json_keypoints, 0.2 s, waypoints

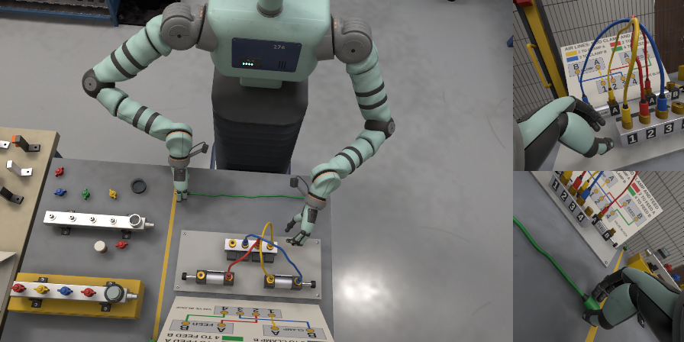R 377 -226 868, 4 -5 -100, 100 4 3, 23, tips 13 21 104, 18 57 105, 4 57 105. L 512 112 928, 25 -53 -81, -97 -20 -17, 21, tips 12 -22 105, 18 -56 105, 3 -57 105. Base. Camera 859 -43 2120, -42 4 -91, -5 100 6
{"right": {"points": [372.3, -219.5, 987.6, 355.1, -226.5, 867.0, 398.3, -224.6, 868.5], "thumb": [13.1, 21.1, 104.5], "index": [17.6, 57.0, 105.1], "middle": [3.7, 57.0, 105.1]}, "left": {"points": [482.6, 175.8, 1024.7, 492.4, 107.6, 924.3, 532.4, 115.8, 931.2], "thumb": [12.5, -22.4, 104.5], "index": [17.8, -56.2, 105.1], "middle": [3.2, -56.7, 105.4]}, "base": [0.0, 0.0, 0.000]}

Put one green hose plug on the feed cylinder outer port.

{"right": {"points": [373.5, -219.5, 983.3, 355.7, -225.4, 862.8, 399.0, -223.9, 864.1], "thumb": [13.2, 21.1, 104.4], "index": [17.6, 57.0, 105.0], "middle": [3.7, 56.9, 105.0]}, "left": {"points": [482.8, 175.9, 1024.2, 492.4, 107.6, 923.8, 532.8, 115.8, 930.8], "thumb": [12.3, -21.6, 104.4], "index": [17.8, -56.2, 105.0], "middle": [3.2, -57.3, 105.3]}, "base": [0.2, 0.3, 0.000]}
